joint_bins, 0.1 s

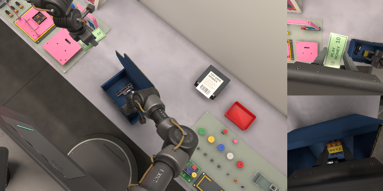R joints 55 4 -102 71 -50 -24 68, 432 18 19, 4 22 -97, -98 18 0, 42. L joints 83 46 -98 112 -72 -20 -37, 507 291 254, 22 -4 -97, -19 -98 0, 51. Torso joints 931. Base. Camera 262 -212 1222, 20 17 -97, 64 -77 -1

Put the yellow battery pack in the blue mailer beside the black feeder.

128 128 128 128 128 128 128 131 128 128 128 128 128 128 128 107 128 128 128 128
